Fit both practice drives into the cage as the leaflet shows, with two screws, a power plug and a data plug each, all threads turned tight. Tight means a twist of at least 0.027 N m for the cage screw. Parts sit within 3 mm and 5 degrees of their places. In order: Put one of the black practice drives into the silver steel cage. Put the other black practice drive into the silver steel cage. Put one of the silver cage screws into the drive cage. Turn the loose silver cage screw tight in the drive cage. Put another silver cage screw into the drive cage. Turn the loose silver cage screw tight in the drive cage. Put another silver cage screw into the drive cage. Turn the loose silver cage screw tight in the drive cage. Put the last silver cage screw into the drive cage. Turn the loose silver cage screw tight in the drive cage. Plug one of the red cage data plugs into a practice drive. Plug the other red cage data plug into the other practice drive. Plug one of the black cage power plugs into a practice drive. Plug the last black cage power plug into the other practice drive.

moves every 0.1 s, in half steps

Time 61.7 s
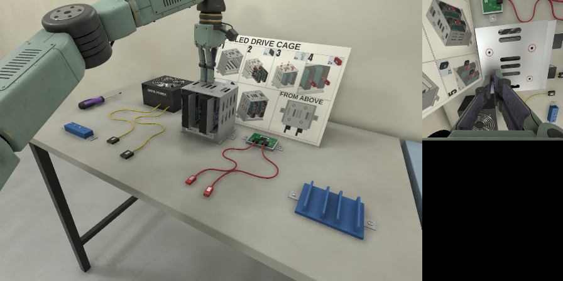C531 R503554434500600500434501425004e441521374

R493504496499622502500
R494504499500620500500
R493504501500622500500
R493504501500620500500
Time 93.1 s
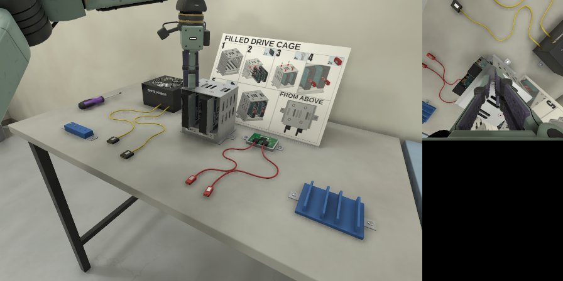C531 R491554418500600500482500598006e417511369

hold
hold
hold
R499504502500516500500
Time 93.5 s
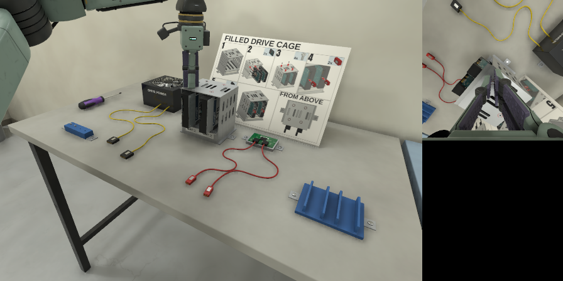C531 R491554418500600500483500599005e417511369

R498504504500544500500
R500504504500574500500
R501504507500596500500
R502504505500610500500
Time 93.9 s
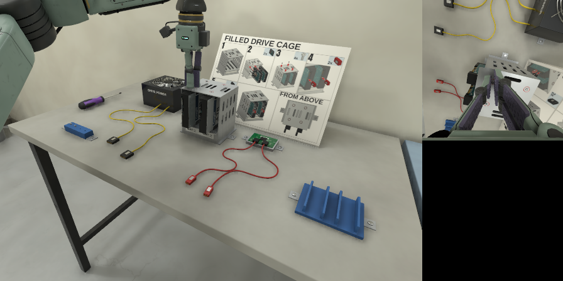C531 R491554419500600500537500593005e417513371

R503504506500616500500
R504504505500618500500
R504504505500616500500
R505504503500616500500
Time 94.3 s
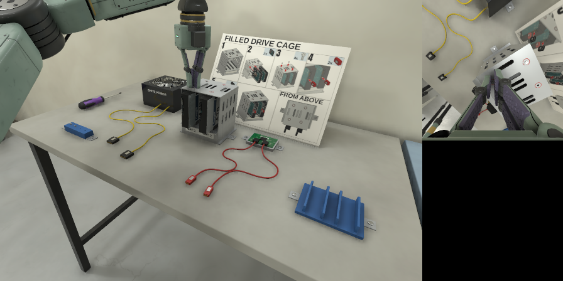C531 R492554420500600500593500536005e419517373

R506504501500614500500
R506504501500614500500
R507504499500616500500
R505504498500616500500
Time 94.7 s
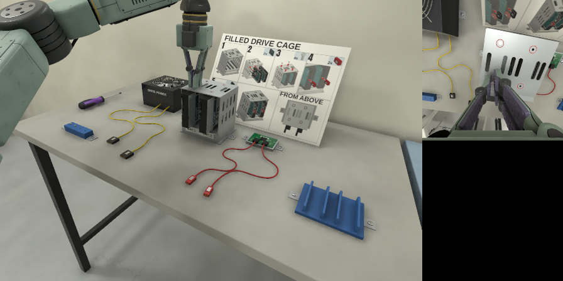C531 R493554420500600500590500456005e420520374

R505504496500616500500
R505504496500616500500
R503504495500616500500e499504502
R501504494500614500500
